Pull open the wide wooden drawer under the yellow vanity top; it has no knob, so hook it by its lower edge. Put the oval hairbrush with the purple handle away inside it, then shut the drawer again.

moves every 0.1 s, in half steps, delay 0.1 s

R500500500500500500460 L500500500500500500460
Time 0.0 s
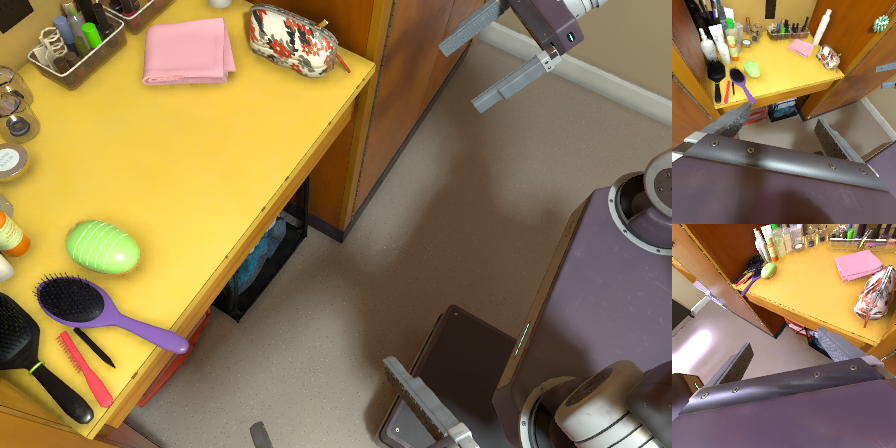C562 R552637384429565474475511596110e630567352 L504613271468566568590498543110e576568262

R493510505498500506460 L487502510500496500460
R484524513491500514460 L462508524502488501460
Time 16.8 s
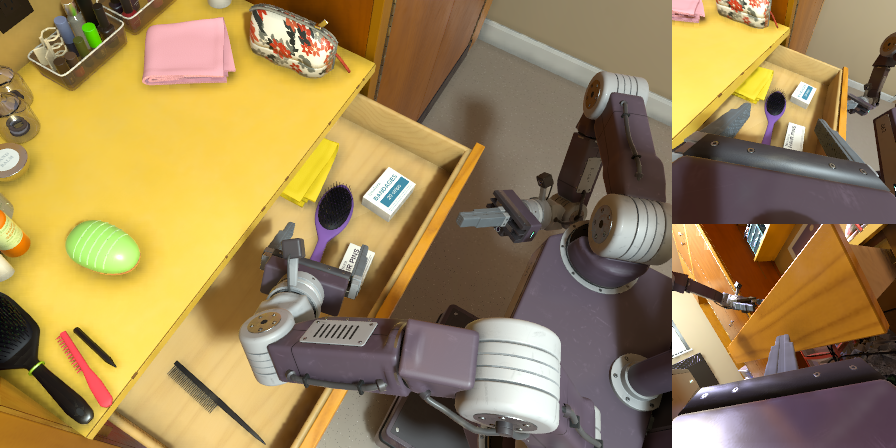C562 R575721373406476477471528591000e644682419 L508686343525558578595500469110e547620277

hold
hold
hold
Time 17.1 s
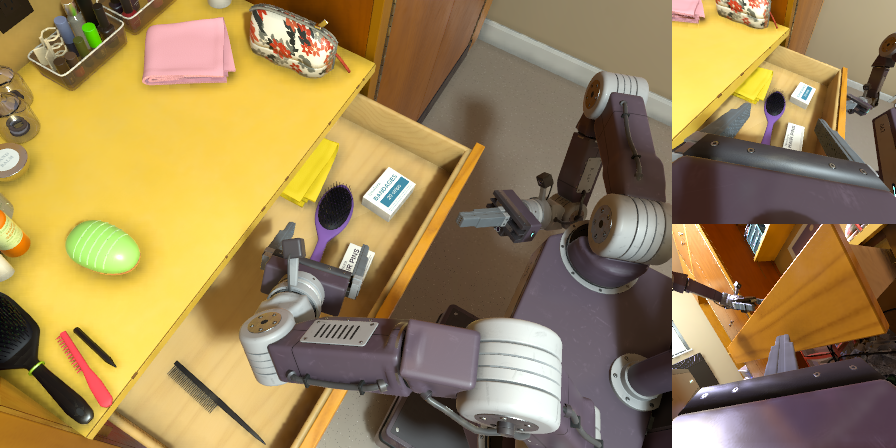C562 R575721373406476477471528591000e644682419 L508686343525558578595500469110e547619277

R481500510502502501500
R460500524502504501500
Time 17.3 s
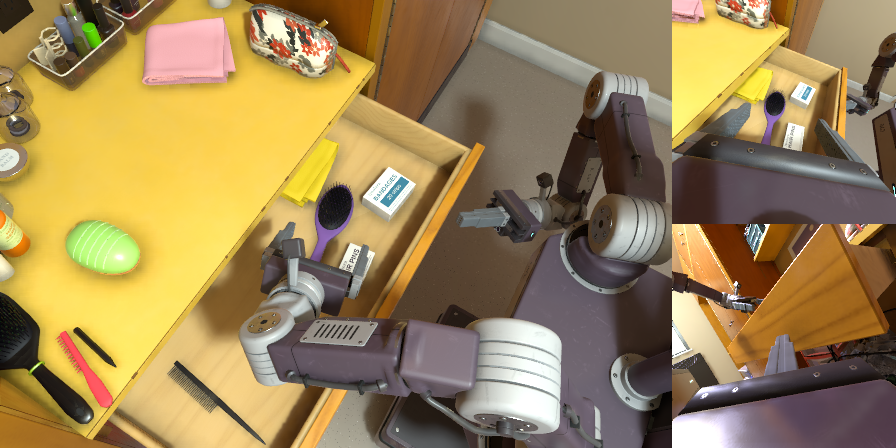C562 R574721373406476478471528591000e644682419 L508686343525558578595500469110e547620277

R440500536502508501500
R425498544503510503500
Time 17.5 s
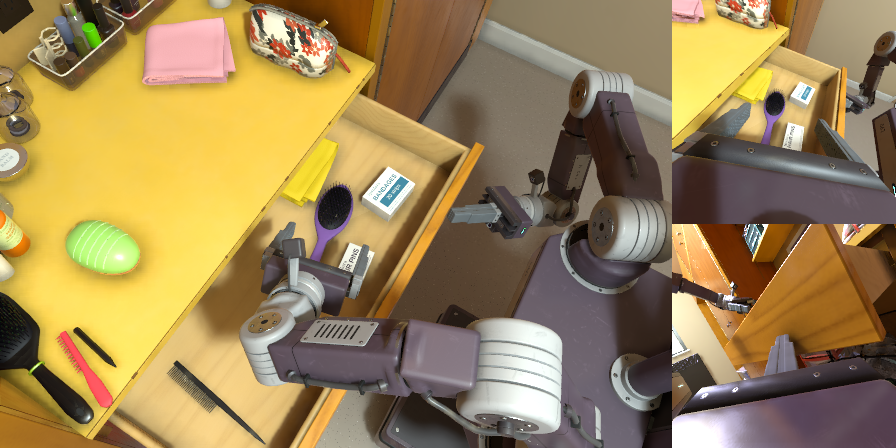C562 R568721377405475479473527592000e632681420 L509685343525558578595500469110e547620277

R413498552503512503500
R411498554503512503500
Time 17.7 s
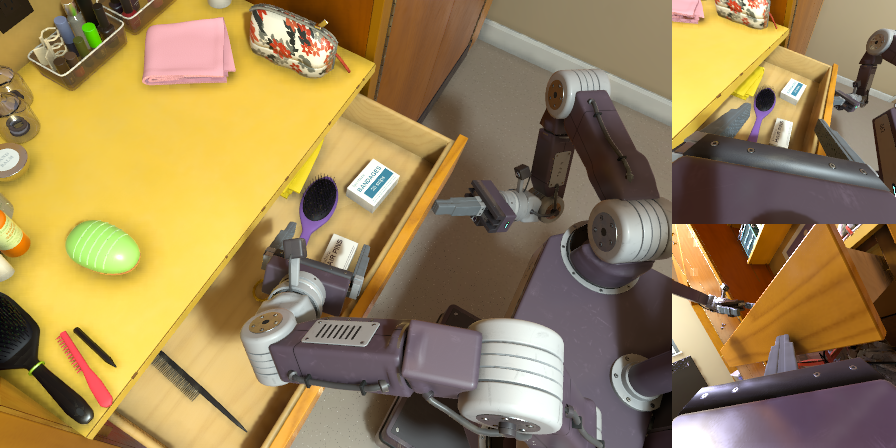C562 R561721381405475481475526593000e625681420 L508685343525558578595500469110e547619277

R411500554503514503500
R411500554503514503500
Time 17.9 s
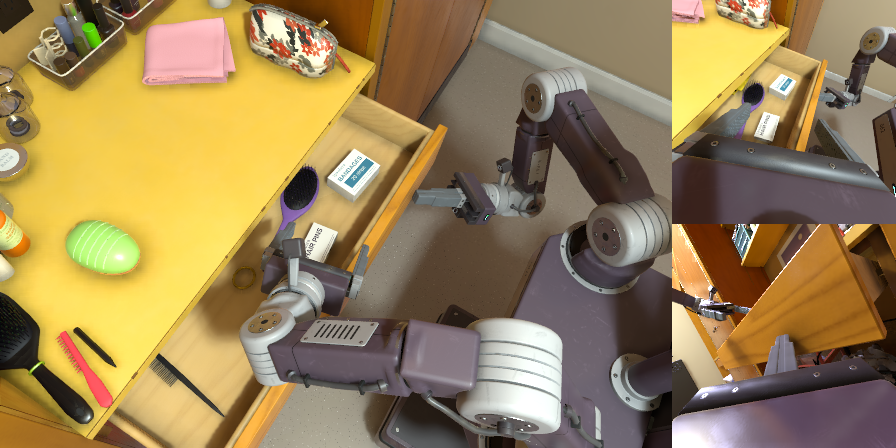C562 R552721387405474485478525594000e613679417 L508686343525558578595500469110e547619277

R410500556503512503500
R410500556504512501500
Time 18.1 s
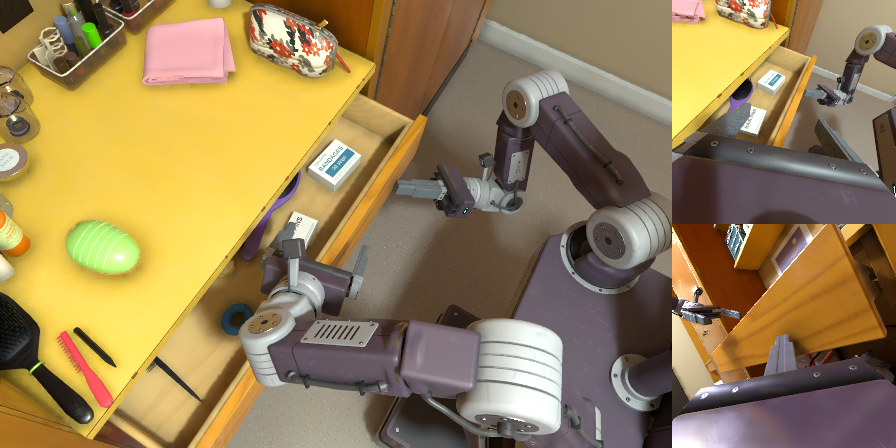C562 R542721392404473489482524596000e603678414 L508685343525558578595500469110e547619277

R410500556504514501500
R413500555504514501500
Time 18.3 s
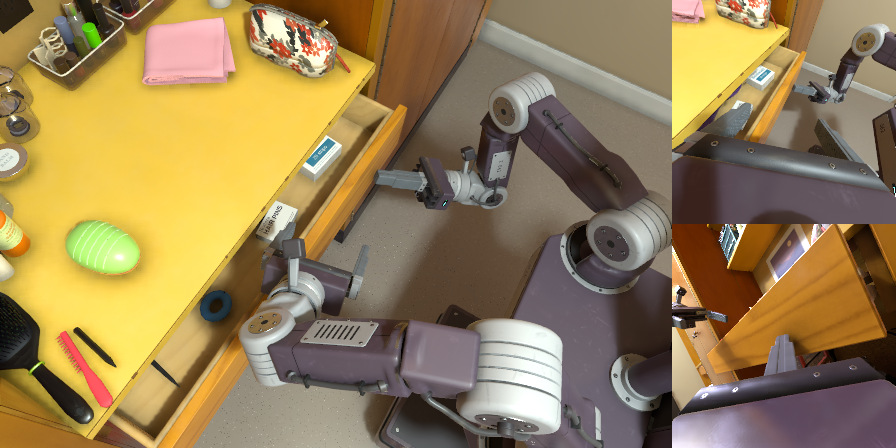C562 R530721399404472493487522597000e593677408 L508686343525558578595500469110e547619277

R417500553504512501500
R422500550503512500500
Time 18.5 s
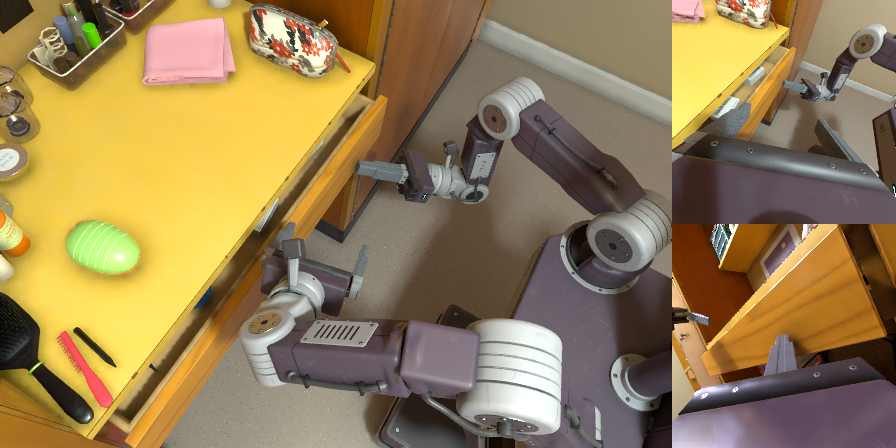C562 R521721405404471497490520597000e588677405 L508686343525558578595500469110e547619277

R439500540502510501500
R459500528502508501500
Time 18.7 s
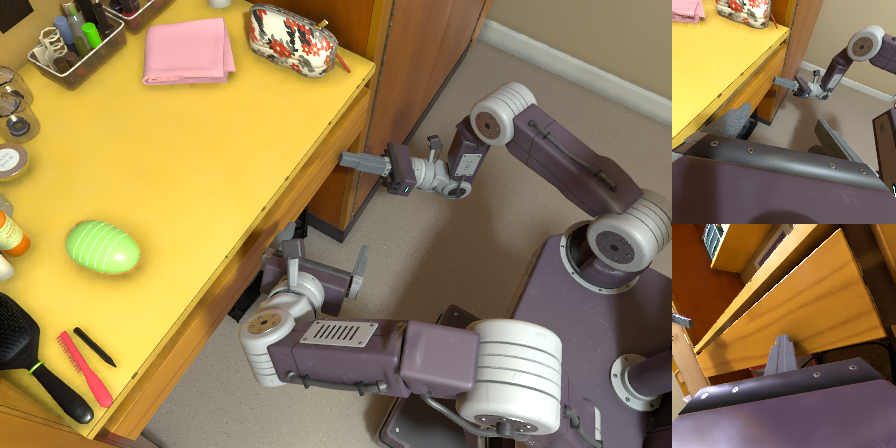C562 R515721408404471499493520598000e586678403 L508686343525558578595500469110e547619277

R471500520 L501498498
R478500518501504498500
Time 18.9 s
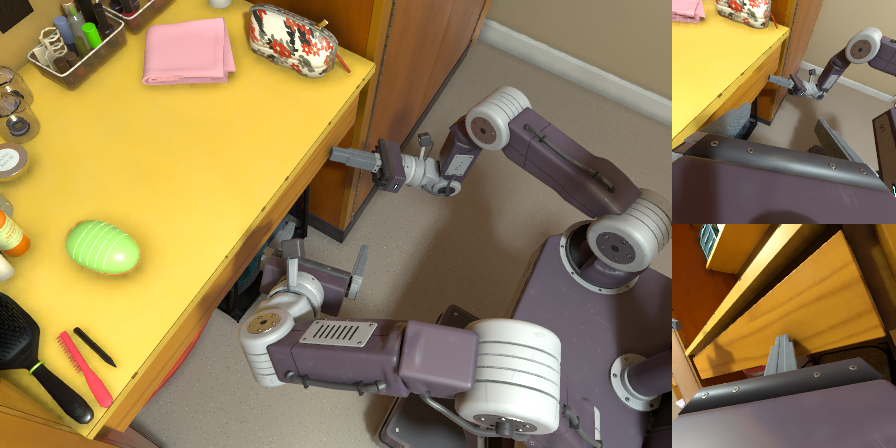C562 R511721411405470501495519598000e584679402 L508686343525558578595500469110e547619277

R487500510
R496500505
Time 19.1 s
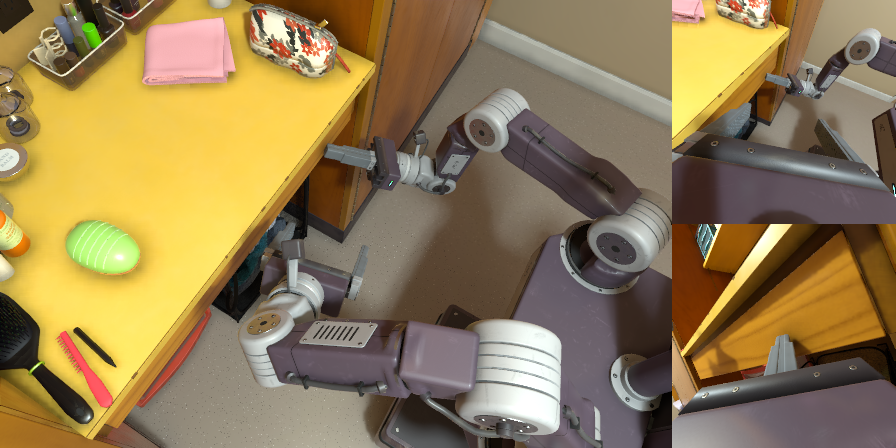C562 R509721412405470501495519598000e584679401 L508685343525558578595500469110e547619277

hold
hold
R514500496
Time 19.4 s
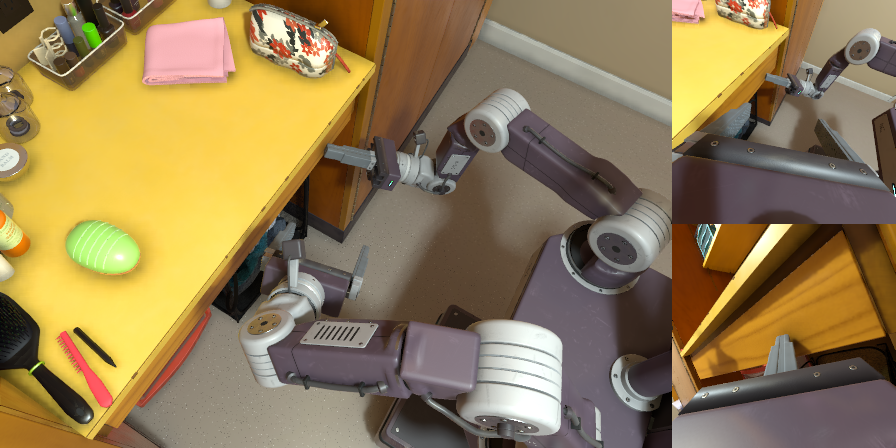C562 R509721412405470501495519598000e584679401 L508685343525558578595500469110e547619277

R532500483500502500540
R554500466500502500540
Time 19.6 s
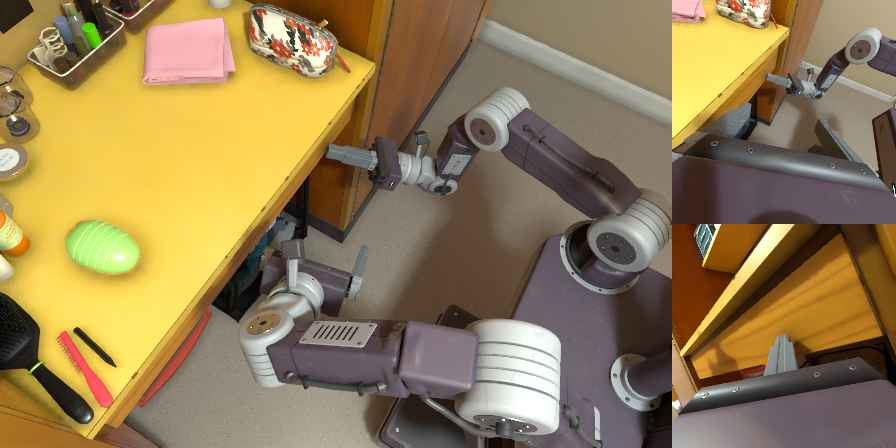C562 R511721411404471502496519598000e584679401 L508686343526558578595500469110e547620277

R561498460500500500540
R554496466502500501540
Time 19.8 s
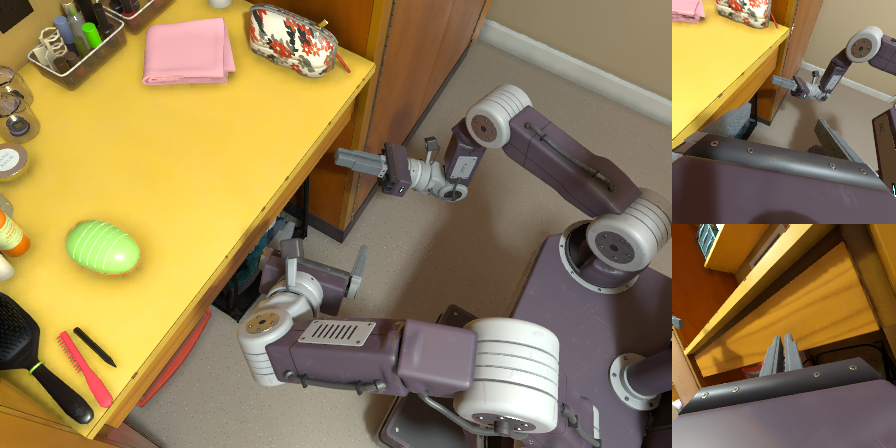C562 R516721408404471503497519598021e585678402 L508686343526558578595500469110e547620277

R539498475502498501540
R523498485499498502540
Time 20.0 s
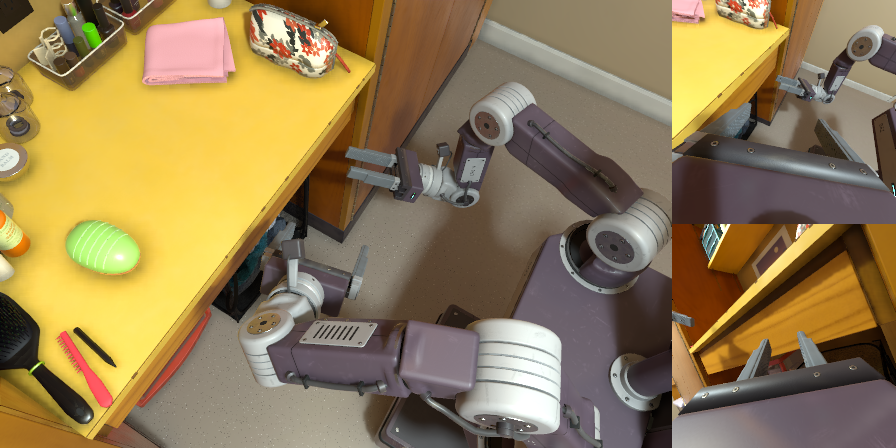C562 R521721405404471503497518598061e586677403 L508685343526558578595500469110e547619277

R509498495499498502534
hold
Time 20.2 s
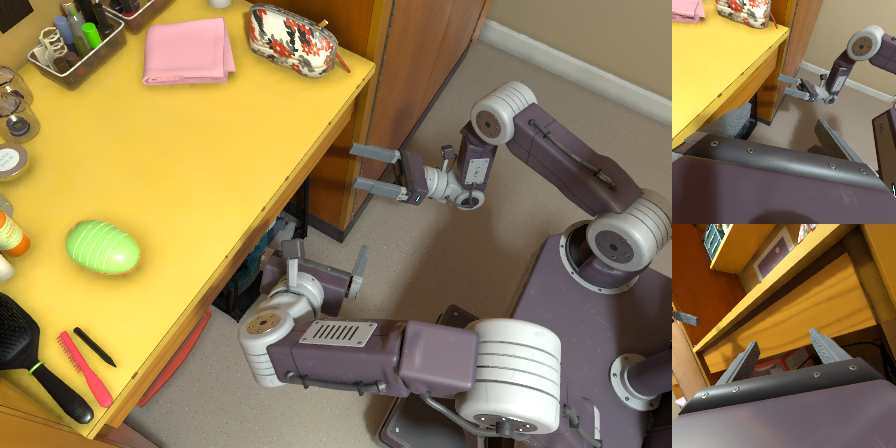C562 R523721404404471503497519598101e587677404 L508686343526558578595500469110e547619277

R501498498502500501500
hold
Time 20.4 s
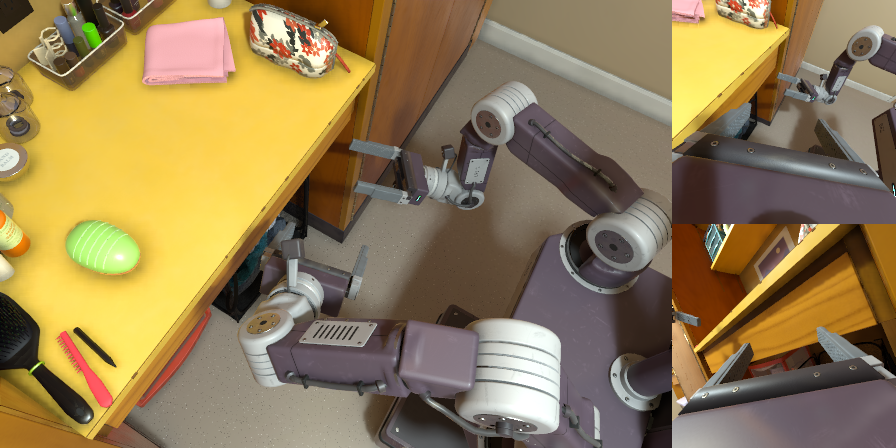C562 R523721404404470502496519598110e587678404 L508686343526558578595500469110e547619277

hold
hold
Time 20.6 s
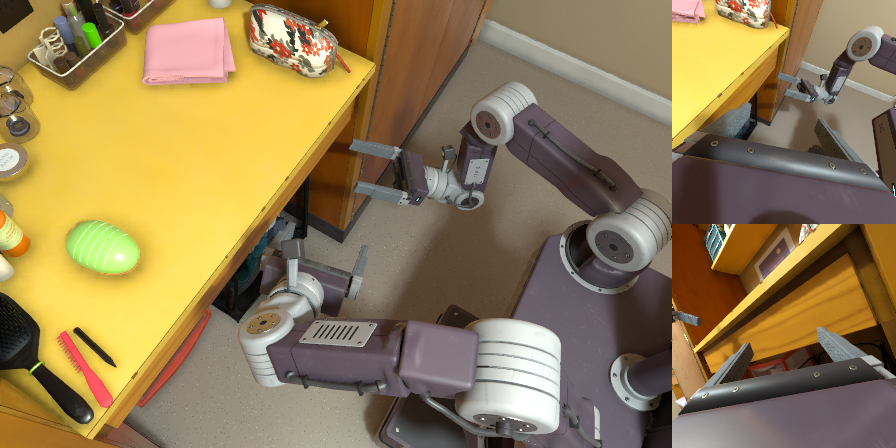C562 R523721404405470502497519598110e587678404 L508686343526558578595500469110e547619277

hold
hold
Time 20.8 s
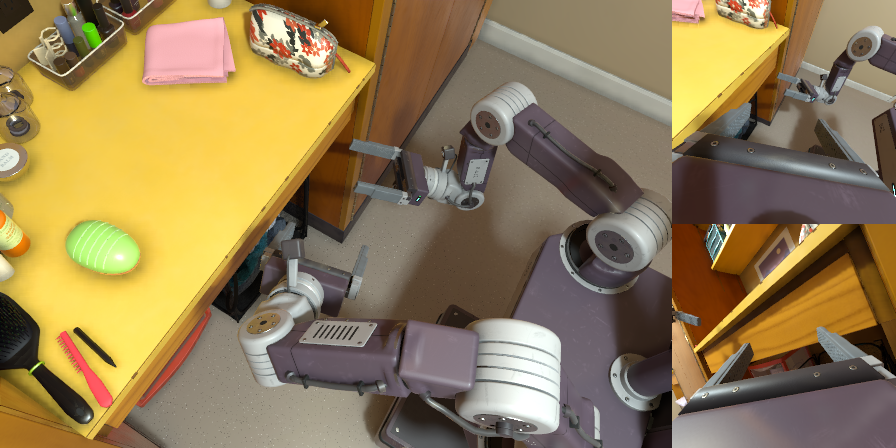C562 R523721404405470502497519598110e587678404 L508686343526558578595500469110e547619277

hold
hold
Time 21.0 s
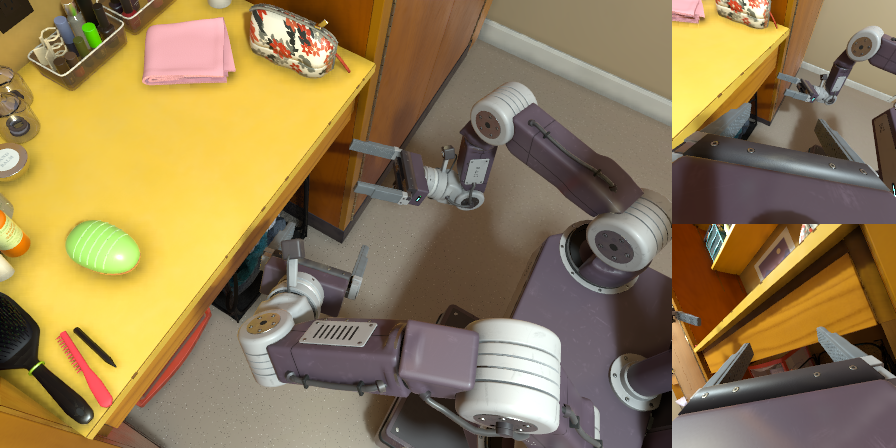C562 R523721404405470502497519598110e587678404 L508686343526558578595500469110e547619277

hold
hold
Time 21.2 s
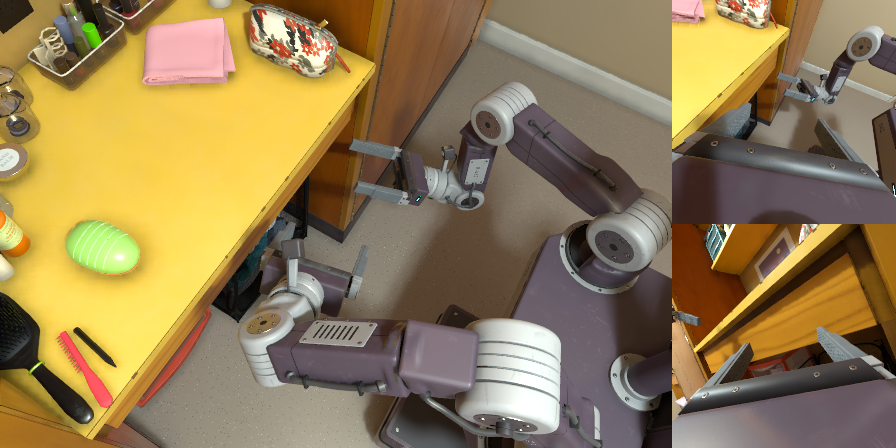C562 R523721404405470502497519598110e587678404 L508686343526558578595500469110e547619277

hold
hold
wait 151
done
